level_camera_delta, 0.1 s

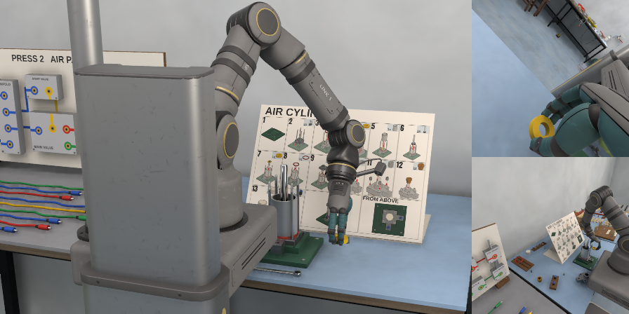R 203 557 1335, 0 100 0, -36 0 -93, 28, tips 12 17 104, 19 57 106, 4 58 105. Base. Camera 1414, -1 27 96, 100 2 0

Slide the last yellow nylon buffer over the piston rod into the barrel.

R500436500500500500484t501511498i499492498m500497499 B500500500
